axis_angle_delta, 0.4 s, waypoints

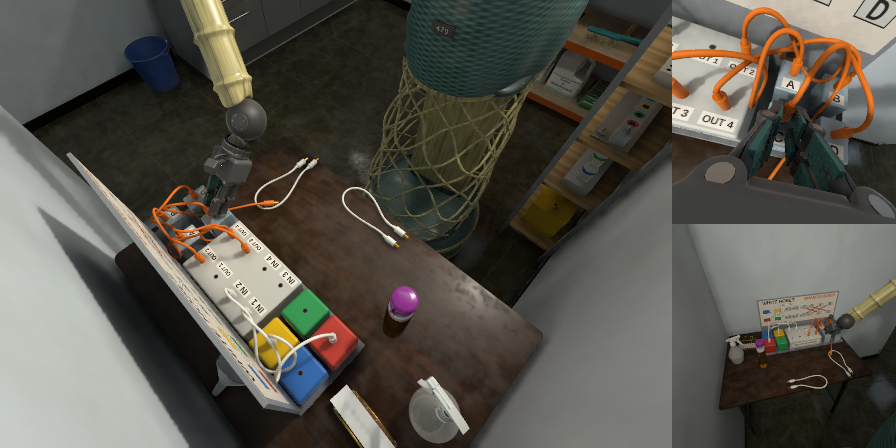R 808 -212 115, 66 -6 -75, -8 -100 1, 15. Base. Camera 951 336 801, -36 -35 -86, -65 76 -4

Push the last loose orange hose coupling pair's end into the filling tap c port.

position: -0.1 0.0 -0.3; rotation: 0.21 0.97 0.12 0.2; gripper: 0.8
base: 0.0 0.0 0.0
